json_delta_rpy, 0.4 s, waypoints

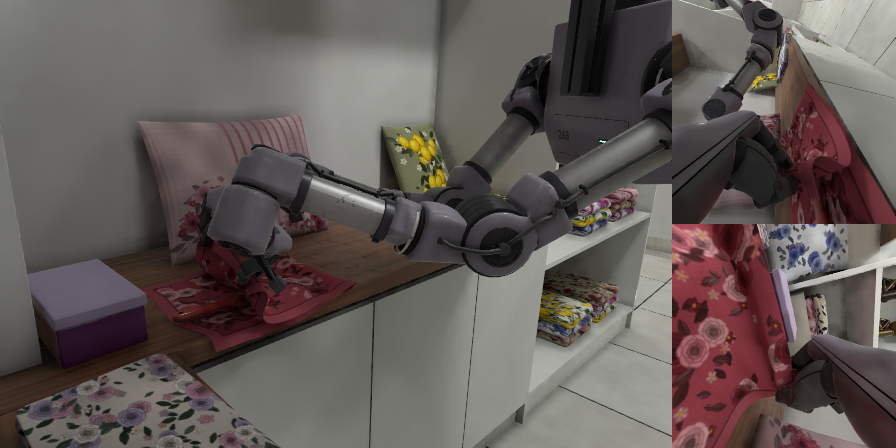R 746 -172 79, 55 -38 -75, 71 68 18, 0, tips 13 43 124, 21 56 125, 5 46 63, -12 43 56, -28 40 51. L 647 22 80, 41 -53 -74, 64 75 -18, 2, tips 15 -27 124, 20 -42 123, 5 -45 63, -12 -43 55, -28 -40 51. Base. Camera 592 778 376, -10 -96 -27, -99 11 1

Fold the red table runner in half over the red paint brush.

{"right": {"position": {"x": 15.6, "y": 13.1, "z": -34.5}, "rotation": {"roll": 0.0, "pitch": -0.1, "yaw": 0.0}, "thumb": {"thumb_x": 3.4, "thumb_y": 9.9, "thumb_z": -4.0}, "index": {"index_x": -0.9, "index_y": -10.3, "index_z": -3.9}, "middle": {"middle_x": 0.0, "middle_y": -0.1, "middle_z": -0.1}, "ring": {"ring_x": 0.1, "ring_y": 0.0, "ring_z": -0.1}, "little": {"little_x": 0.2, "little_y": 0.1, "little_z": -0.1}}, "left": {"position": {"x": 17.8, "y": 17.0, "z": -39.1}, "rotation": {"roll": 0.3, "pitch": 0.1, "yaw": 3.4}, "grip": 0.00, "thumb": {"thumb_x": 1.4, "thumb_y": -11.1, "thumb_z": -3.0}, "index": {"index_x": -1.1, "index_y": 11.9, "index_z": -6.4}, "middle": {"middle_x": 0.0, "middle_y": 0.5, "middle_z": 0.3}, "ring": {"ring_x": 0.1, "ring_y": 0.2, "ring_z": 0.1}, "little": {"little_x": 0.4, "little_y": 0.7, "little_z": 0.5}}, "base": {"forward": -0.1, "left": -0.1, "turn_left": 0.0}}
